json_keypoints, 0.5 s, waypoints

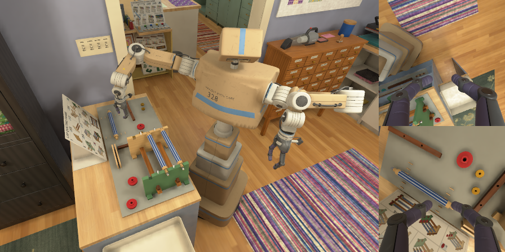R 327 -577 178, -8 -25 -97, 13 96 -26, 34, tips 0 -26 146, 0 25 146. L 319 352 320, 17 0 -99, 79 60 14, 34, tips 0 26 146, 0 -25 147. Base. Camera 1054 324 1116, -63 -35 -69, -51 86 3
{"right": {"points": [337.1, -547.3, 293.9, 323.5, -602.8, 184.9, 330.7, -550.8, 171.1], "thumb": [0.0, -25.7, 146.1], "index": [0.0, 25.1, 146.5]}, "left": {"points": [298.6, 352.0, 437.8, 340.6, 368.2, 323.2, 297.6, 335.5, 315.8], "thumb": [0.0, 26.1, 145.9], "index": [0.0, -25.0, 146.6]}, "base": [0.0, 0.0, 0.000]}

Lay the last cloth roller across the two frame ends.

{"right": {"points": [332.8, -581.2, 259.0, 306.0, -631.1, 149.7, 344.9, -594.1, 137.1], "thumb": [0.0, -26.1, 146.1], "index": [0.0, 26.1, 146.4]}, "left": {"points": [298.8, 352.2, 437.7, 340.7, 368.3, 323.1, 297.8, 335.6, 315.7], "index": [0.0, -24.8, 146.6]}}
